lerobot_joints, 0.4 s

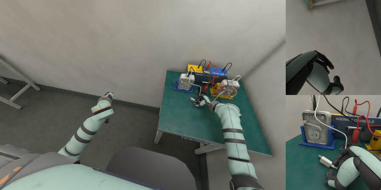R joints 17 18 1 89 62 -63 39, 539 -209 800, 11 64 -76, 99 -17 -1, 5, tips 14 26 90, 15 52 92, 5 36 62. L joints -3 24 -15 132 1 -91 2, 401 340 879, 27 82 -51, -91 38 14, 12, tips 14 -22 90, 14 -57 92, 5 -36 62. Torso joints 263. Base. Head 14 49. Camera 121 18 1380, 56 16 -81, 24 -97 -2
{"right_j1.pos": 17.1, "right_j2.pos": 18.3, "right_j3.pos": 0.5, "right_j4.pos": 89.5, "right_j5.pos": 61.9, "right_j6.pos": -63.0, "right_j7.pos": 38.7, "right_grip.pos": 6, "right_thumb_x.pos": 14.4, "right_thumb_y.pos": 26.5, "right_thumb_z.pos": 90.2, "right_index_x.pos": 14.8, "right_index_y.pos": 52.4, "right_index_z.pos": 92.0, "right_middle_x.pos": 4.8, "right_middle_y.pos": 36.2, "right_middle_z.pos": 62.3, "left_j1.pos": -3.1, "left_j2.pos": 24.1, "left_j3.pos": -14.5, "left_j4.pos": 131.6, "left_j5.pos": 0.8, "left_j6.pos": -91.2, "left_j7.pos": 2.0, "left_grip.pos": 15, "left_thumb_x.pos": 14.3, "left_thumb_y.pos": -22.1, "left_thumb_z.pos": 90.1, "left_index_x.pos": 14.5, "left_index_y.pos": -56.8, "left_index_z.pos": 91.7, "left_middle_x.pos": 4.8, "left_middle_y.pos": -36.1, "left_middle_z.pos": 62.0, "t1.pos": 263.1, "forward.pos": 0.0, "left.pos": 0.0, "turn_left.pos": 0.0, "pan.pos": 13.7, "tilt.pos": 48.7}

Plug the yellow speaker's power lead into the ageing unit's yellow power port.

{"right_j1.pos": 17.7, "right_j2.pos": 18.5, "right_j3.pos": 0.6, "right_j4.pos": 88.5, "right_j5.pos": 62.3, "right_j6.pos": -62.7, "right_j7.pos": 38.2, "right_grip.pos": 0, "right_thumb_x.pos": 14.4, "right_thumb_y.pos": 30.5, "right_thumb_z.pos": 90.3, "right_index_x.pos": 15.8, "right_index_y.pos": 46.8, "right_index_z.pos": 92.0, "right_middle_x.pos": 4.7, "right_middle_y.pos": 36.2, "right_middle_z.pos": 62.4, "left_j1.pos": -3.1, "left_j2.pos": 24.1, "left_j3.pos": -14.5, "left_j4.pos": 131.6, "left_j5.pos": 0.7, "left_j6.pos": -91.2, "left_j7.pos": 2.0, "left_grip.pos": 15, "left_thumb_x.pos": 14.3, "left_thumb_y.pos": -21.9, "left_thumb_z.pos": 90.1, "left_index_x.pos": 14.5, "left_index_y.pos": -56.6, "left_index_z.pos": 91.7, "left_middle_x.pos": 4.7, "left_middle_y.pos": -36.1, "left_middle_z.pos": 62.1, "t1.pos": 263.1, "forward.pos": -0.1, "left.pos": -0.1, "turn_left.pos": 0.0, "pan.pos": 13.6, "tilt.pos": 48.7}
